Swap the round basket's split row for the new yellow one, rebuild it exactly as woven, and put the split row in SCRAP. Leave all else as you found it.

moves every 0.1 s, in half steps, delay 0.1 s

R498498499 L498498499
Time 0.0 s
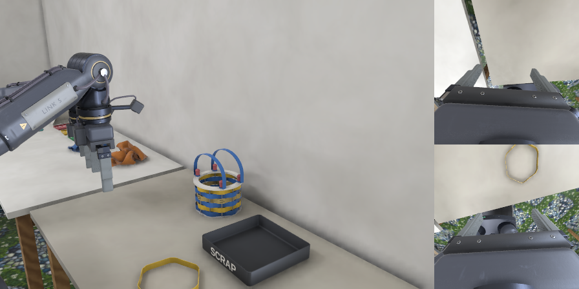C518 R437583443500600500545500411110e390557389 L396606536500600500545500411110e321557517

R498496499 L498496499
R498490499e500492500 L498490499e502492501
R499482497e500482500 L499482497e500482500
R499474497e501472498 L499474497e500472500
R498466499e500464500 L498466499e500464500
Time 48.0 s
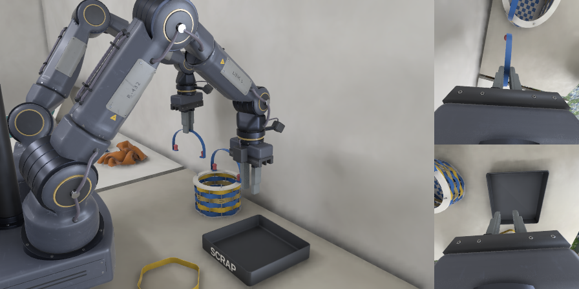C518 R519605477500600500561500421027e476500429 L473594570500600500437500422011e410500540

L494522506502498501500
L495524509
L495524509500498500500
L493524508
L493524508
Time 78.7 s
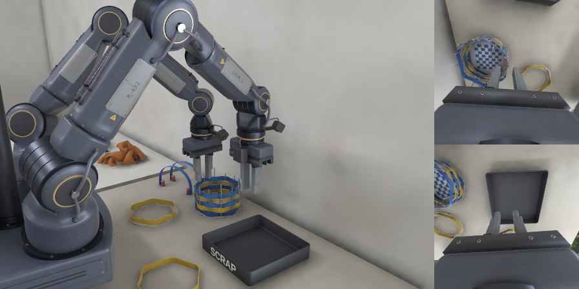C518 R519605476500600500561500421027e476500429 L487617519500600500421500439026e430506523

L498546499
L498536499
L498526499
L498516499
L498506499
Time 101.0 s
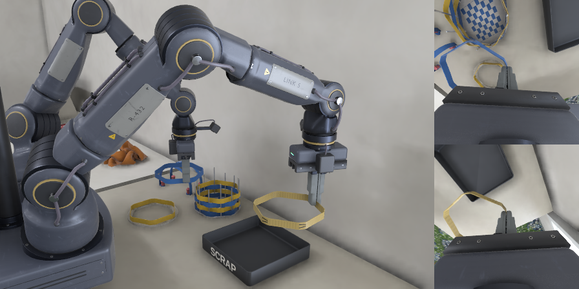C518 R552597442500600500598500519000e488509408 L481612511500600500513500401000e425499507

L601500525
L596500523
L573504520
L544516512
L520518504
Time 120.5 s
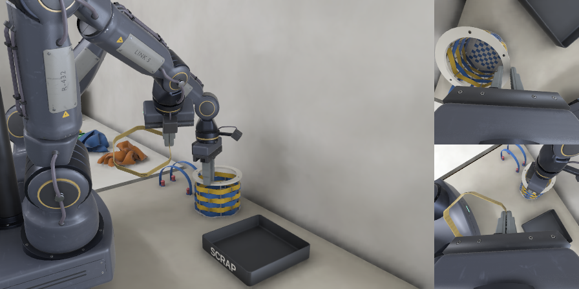C518 R469574481490583554598500519000e440487390 L492618517500600499464500407016e433507515

L497510501
L498512499
L498510499
L498506499
hold
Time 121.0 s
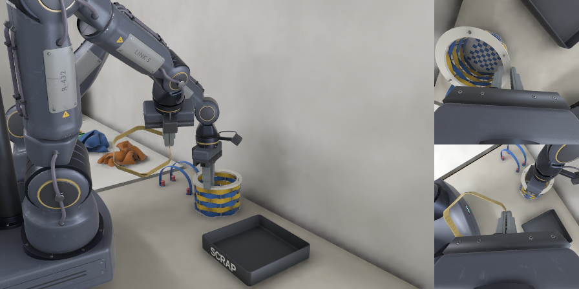C518 R469574481490583554598500519000e440487390 L492621517500600499464500407016e434508515

hold
L497500501500500500511
hold
hold
hold
L498496499
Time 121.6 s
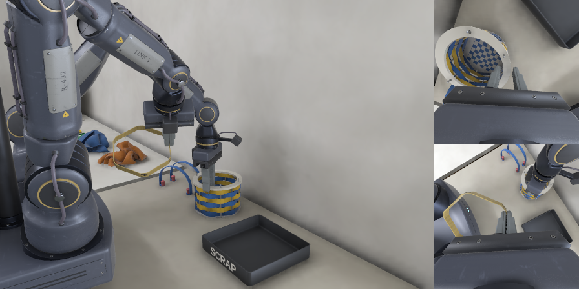C518 R469574481490583554598500519000e440487390 L492621517500600500464500407027e434508515

L498482499
L497468503
L484462522500504500500
L470462545500508500500
L455478565500510500500
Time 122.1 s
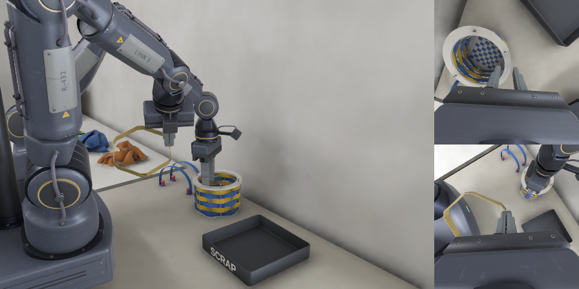C518 R469574481489583554598500519000e440487390 L491616519500600500463500407027e431505516

L450494576500510500500
L448500582500512500500e467490542
L448500582500512500500
L445502583500512500500
L446504581502512501500
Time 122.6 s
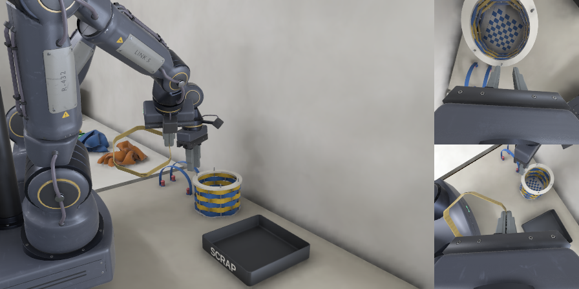C518 R469574481489583554598500519000e440487390 L477613541500600499452500412027e419501531

L447504579502512501500
L448504580500512500500
L451504579500512500500
L457506566502510501500
L472516541502506501500
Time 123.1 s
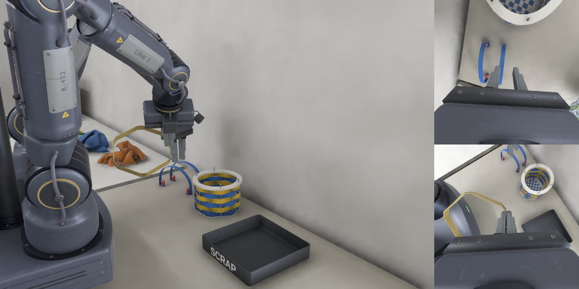C518 R469574481490583554598500519000e440487390 L463615563500600500443500418027e411502542

L487522519
L496514505500502500500
L498504499
hold
hold
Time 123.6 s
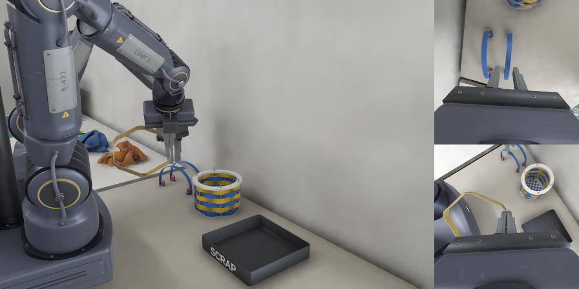C518 R469574481490583554598500519000e440487390 L460618568500600500440500420027e411503544

hold
hold
L499498497
hold
L501498498
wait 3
L497508497
L497520495
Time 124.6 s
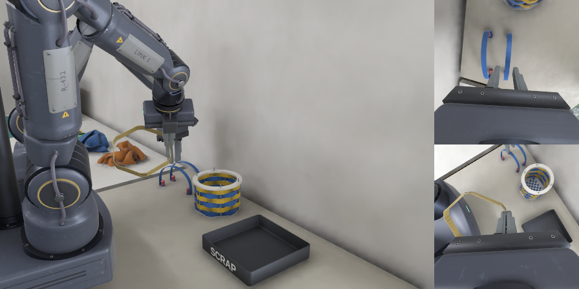C518 R469574481490583554598500519000e440487390 L461619567500600500440500420027e412504544

L497524497500498500500
L498522499
L498518499
L499512497
L499506497
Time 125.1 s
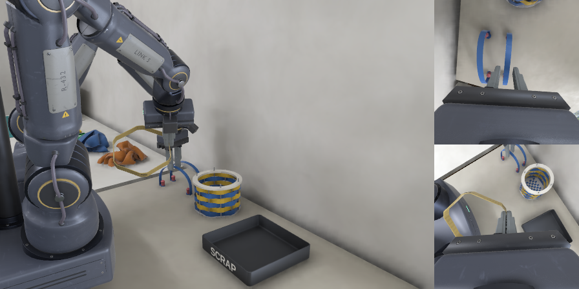C518 R469574481490583554598500519000e440487390 L460625567500600500441500419027e415506545

hold
hold
hold
L498498499501500498481
hold
hold
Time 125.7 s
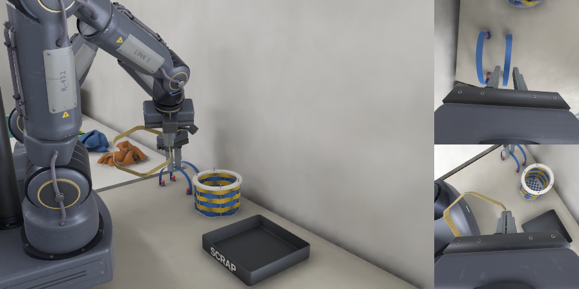C518 R469574481490583554598500519000e440487390 L460625567501600500441500419027e415506545

hold
hold
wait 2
L501496498500500500496
L501492498
L498488499
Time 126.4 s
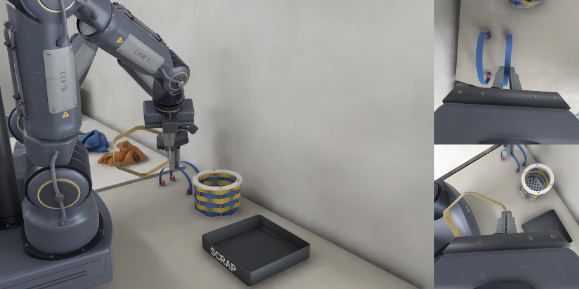C518 R469574481490583554598500519000e440487390 L461625567501600500441500419011e414506545

L498484499
L499480497
L501476498
L501474498
L503474497
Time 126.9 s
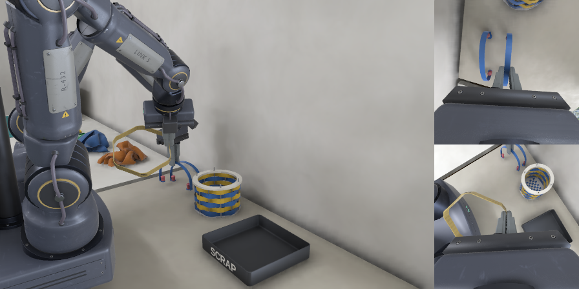C518 R469574481490583554598500519000e440487390 L461619567501600500441500419011e412503543

L504476495500502500500
L504476495
L504476495
L506476496
L506476496500502500500
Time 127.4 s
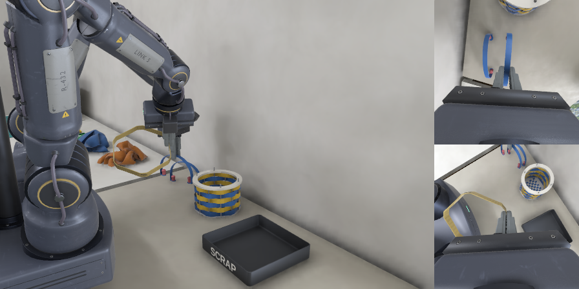C518 R469574481490583554598500519000e440487390 L462613566501600500440500420011e409501542

L504476495
L504476495
L504478493
L506478494500502500500
L506478496
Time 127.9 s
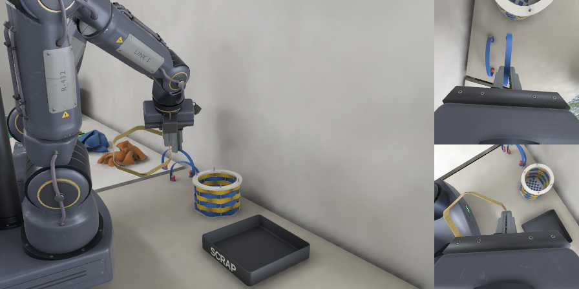C518 R469574481490583554598500519000e440487390 L464607564501600500439500421011e408499540

L506478496
L504476495e500492487
L504476495500502500500e500492487
L506478494e498496493
L509478492
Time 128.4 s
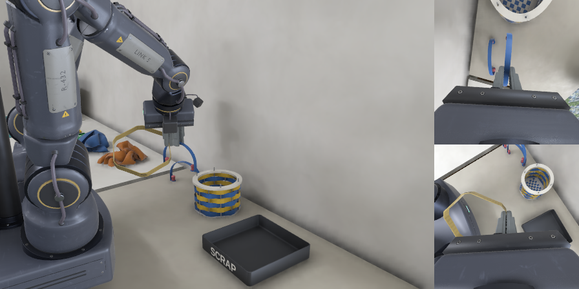C518 R469574481490583554598500519000e440487390 L466601563500600500438500421011e407497538

L511478491500502500500
L512480489
L514482488500504500500
L520484485500504500500
L525486483500504500500
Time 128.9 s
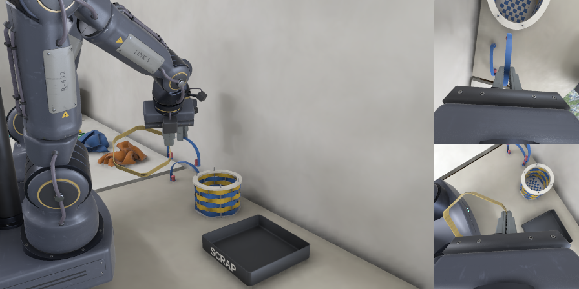C518 R469574481490583554598500519000e440487390 L470596561500600500437500423011e407497536

L530488480500506500500
L531490476500506500500
L535492476501506498500
L536494474501506498500
L538496473500508500500
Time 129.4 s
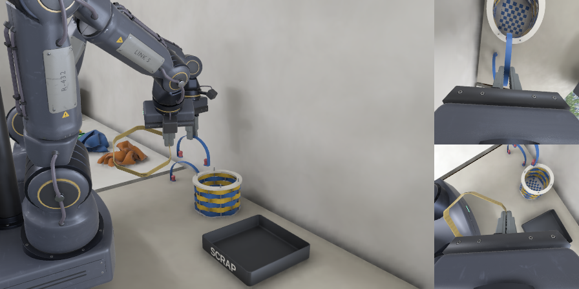C518 R469574481490583554598500519000e440487390 L480594554501600500432500427011e413499534

L538498473500508500500
L538498473500506500500
L538498473501506498500
L538498475501508498500
L535498476500506500500
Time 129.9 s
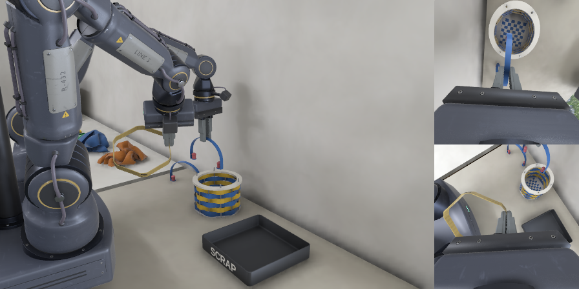C518 R469574481490583554598500519000e440487390 L491593547501600500427501432011e421502531

L533500477500506500500
L533500477500506500500
L532498479500506500500
L533498477501506498500
L530500478501506498500
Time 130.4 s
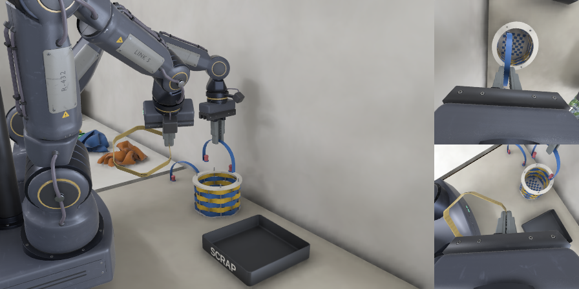C518 R469574481490583554598500519000e440487390 L501594541500600500423500436011e428507529

L525506483500504500500
L514516488500502500500
L506516494
hold
L498500499
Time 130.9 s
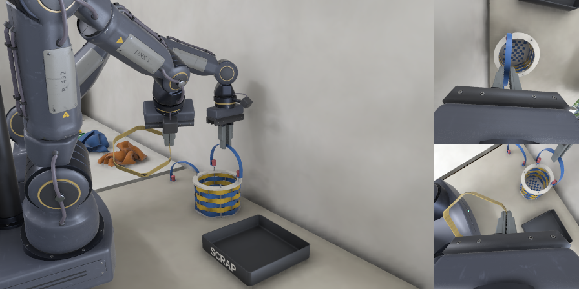C518 R469574481490583554598500519000e440487390 L505596538500600500422501437011e432510527

hold
hold
L497500501500502500500
L497500503
L497502503
L497504501
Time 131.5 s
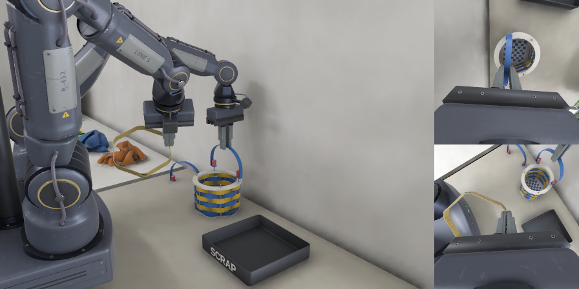C518 R469574481490583554598500519000e440487390 L505597538501600500422501438011e432510528

L498506499
L498504499
L498504499
L497506501
hold
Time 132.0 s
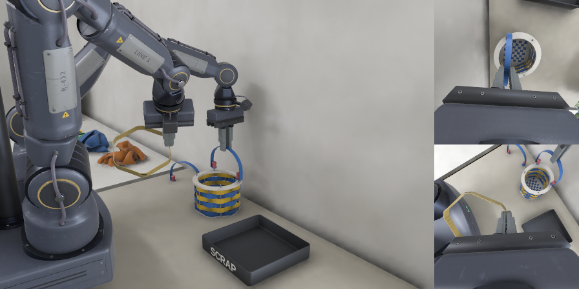C518 R469574481490583554598500519000e440487390 L505599538500600500422500438011e432511528

hold
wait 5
L496502501
L496504501
L497506501
L498506499
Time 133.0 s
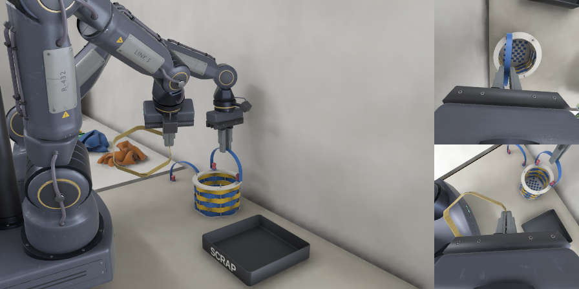C518 R469574481490583554598500519000e440487390 L505600538501600500422500438011e432511528

hold
hold
L498498499500500500510
hold
hold
hold
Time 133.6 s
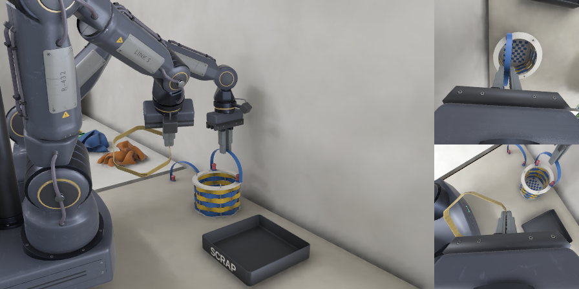C518 R469574481490583554598500519000e440487390 L505600538500600500422500438019e433511528

L499500497
L504506493
L511516485
L519526473
L526536464
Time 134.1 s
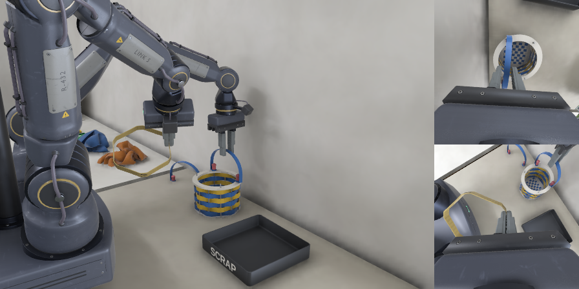C518 R469574481490583554598500519000e440487390 L507603536500600500422500438021e436514527

L529538463
L527538463500500500500
L520528471
L512516483500500500500
L505506491
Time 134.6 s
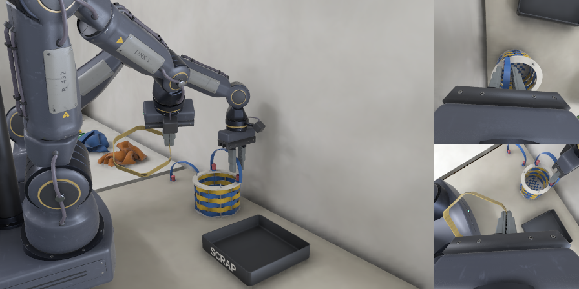C518 R469574481490583554598500519000e440487390 L514612527500600500422500438021e443521522

hold
hold
hold
L497502503500500500489
L495504503
hold
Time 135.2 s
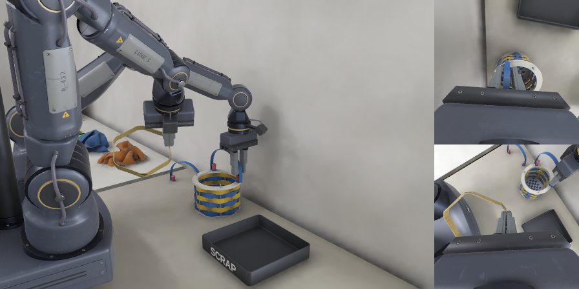C518 R469574481490583554598500519000e440487390 L514613527500600500422500438021e443522522

L497500501
hold
hold
L497506501
L497514501
L497524501
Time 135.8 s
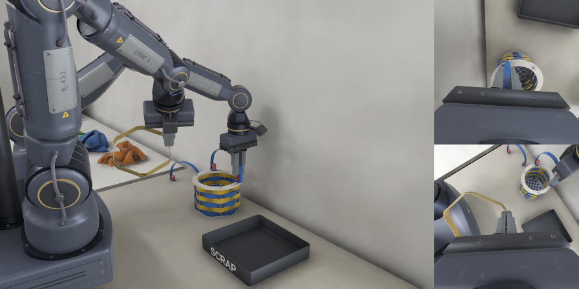C518 R469574481490583554598500519000e440487390 L514614527500600500422500438012e443522522

L496528501
L494536500
L494542500
L493542502
hold
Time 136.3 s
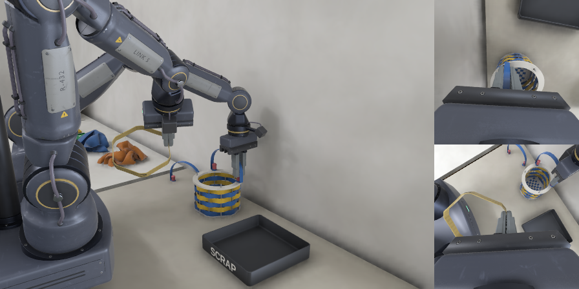C518 R468574481490583554598500519000e440487390 L515615526501600500422501438012e444523522

hold
L493530502
L493518502
R499498502 L495508503
L495500503
L496500501
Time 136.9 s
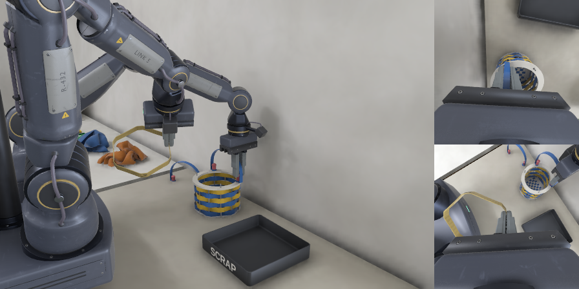C518 R469574481489583554598500519000e440487390 L514615527499600500422500438012e444523523

L496500501
hold
hold
L496500501500500500509
hold
hold
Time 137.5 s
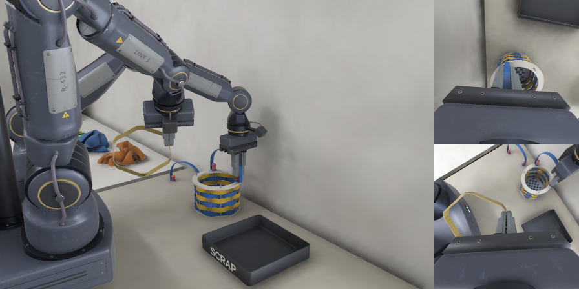C518 R469574481490583554598500519000e440487390 L514615527500600500422500438014e443522523

hold
hold
L494490504
L489482515
L472486533
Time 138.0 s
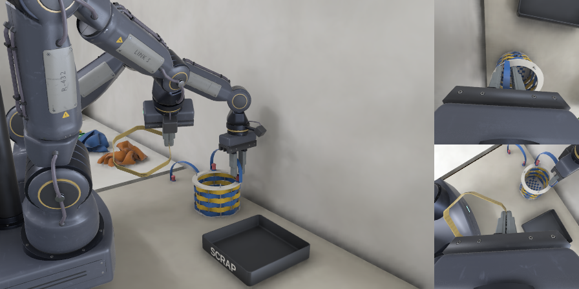C518 R469574481490583554598500519000e440487390 L513613528500600500422500438021e442521523

L458496550
L448500561
L445500564
L448500561e470480528
L455498555
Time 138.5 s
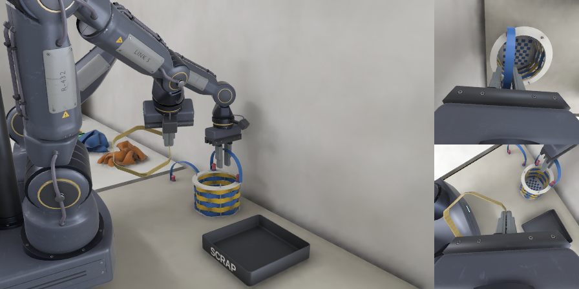C518 R468574481490583554598500519000e440487390 L500613544500600500422500438021e434514532

L466498539
L477500526
L487500513
hold
hold
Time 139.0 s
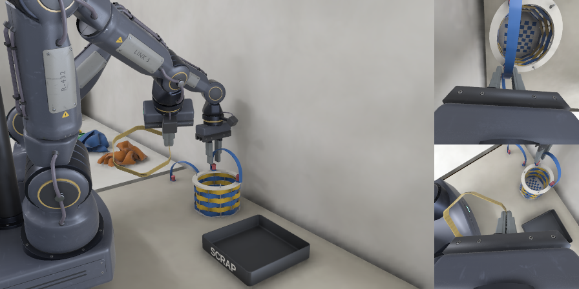C518 R468574481490583554598500519000e440487390 L495613551500600500422500438021e430513535

hold
hold
L498502499501500498490
L499504497
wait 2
L498500499
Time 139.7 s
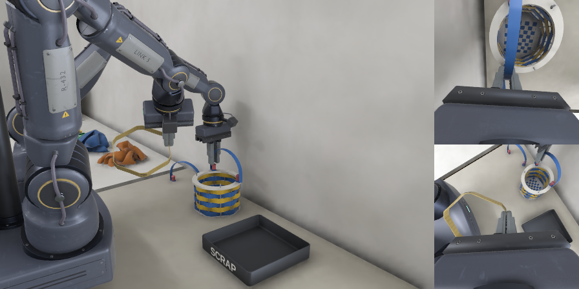C518 R468574481490583554598500519000e440487390 L495614550500600500422500438012e430513535

L498502499500500500497
L498506499
L498514499
L498524499
L498532499
L496534499499502502508
L496540499
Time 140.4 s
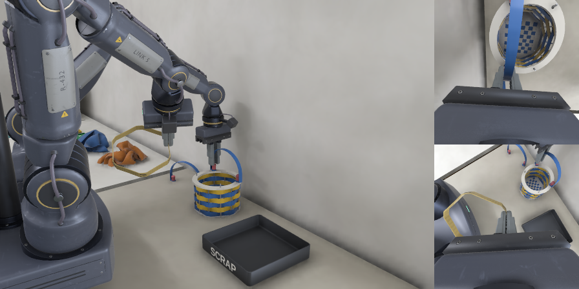C518 R468574481490583554598500519000e440487390 L495615550500600500421500438012e431514536

L496540499
hold
hold
L497538501
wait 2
L497528501
L498516499
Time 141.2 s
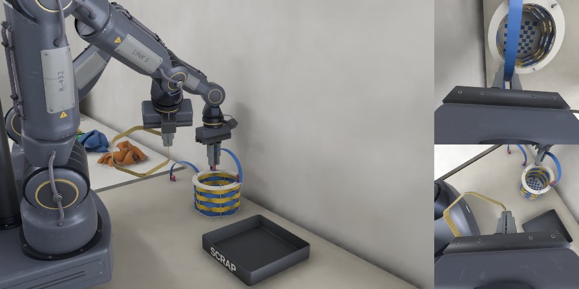C518 R468574481490583554598500519000e440487390 L495615550500600500421500439012e431514536

L498508499
L497500501
hold
hold
hold
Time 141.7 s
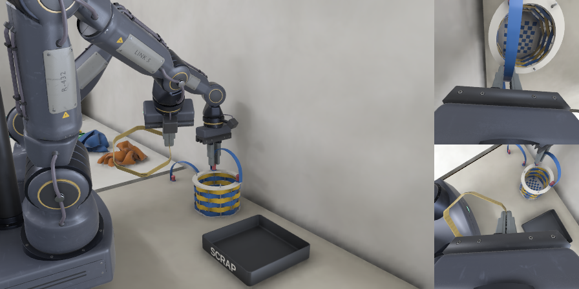C518 R469574481490583554598500519000e440487390 L495615550500600500421500439012e431514536

L498500499
L498500499500498500518
hold
hold
hold
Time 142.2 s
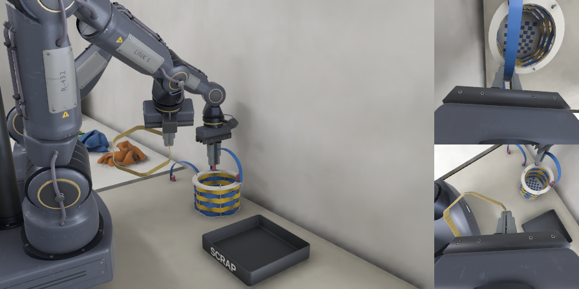C518 R468574481490583554598500519000e440487390 L495615550500600500422500438024e431514536

hold
hold
L498496499
L498482499
L498462499
L498438499
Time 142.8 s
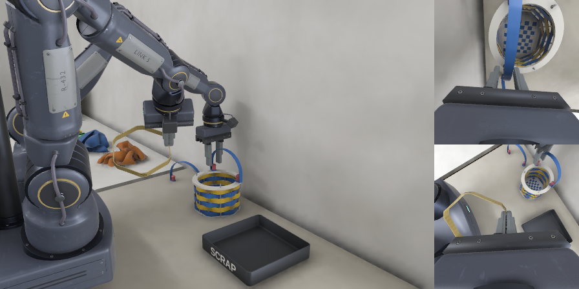C518 R468574481490583554598500519000e440487390 L495612550500600500422500438030e430512535

L495422503
L480448523500490500500
L464488547500480500500
L455530559500476500500
L458558558501476498500
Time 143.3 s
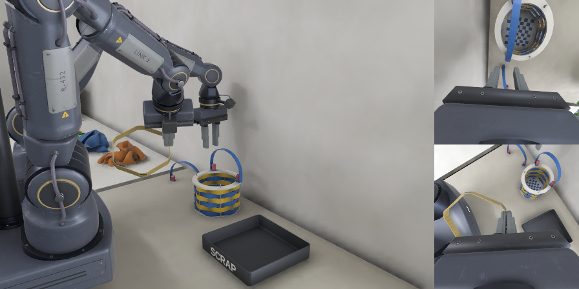C518 R468574481490583554598500519000e440487390 L491601555500600500426500432030e424507536

L462568553501478498500
L464564547500480500500
L478550529500488500500
L489536513
L495520503
